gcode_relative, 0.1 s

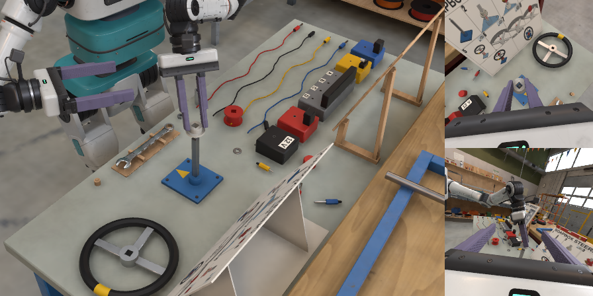R 434 -283 319, 37 93 -7, 92 -36 12, 128. L 553 -168 203, 41 -24 -88, -49 -87 0, 31. Base. Camera 1226 -820 997, -49 54 -68, 72 69 3

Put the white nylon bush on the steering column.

T2 G91 G1 X0.0 Y-0.2 Z-2.4 A0.0 B0.0 C0.0 S20.6
